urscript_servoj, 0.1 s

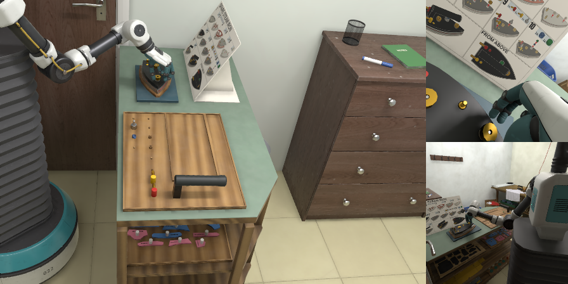R joints 25 2 83 -22 -79 40, 554 -315 75, -1 0 -100, 75 -66 -1, 29, tips 11 23 124, 23 66 125, 6 67 125, -10 40 66, -22 39 60. Torso joints 405. Base. Camera -528 -1423 979, 64 47 -61, 67 -73 13
servoj([0.4320, 0.0428, 1.4431, -0.3757, -1.3737, 0.6934])
rq_move(179)
set_thumb([0.011, 0.023, 0.124])
set_index([0.023, 0.066, 0.125])
set_middle([0.006, 0.067, 0.125])
set_ring([-0.010, 0.040, 0.066])
set_little([-0.022, 0.039, 0.060])
set_torso([0.405])
set_base([0.000, 0.000, 0.0000])

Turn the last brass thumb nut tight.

servoj([0.4593, -0.0063, 1.4007, -0.4268, -1.3575, 0.7087])
rq_move(185)
set_thumb([0.016, 0.027, 0.125])
set_index([0.023, 0.067, 0.125])
set_ring([-0.010, 0.040, 0.065])
set_little([-0.021, 0.039, 0.059])
set_base([0.000, 0.000, 0.0003])
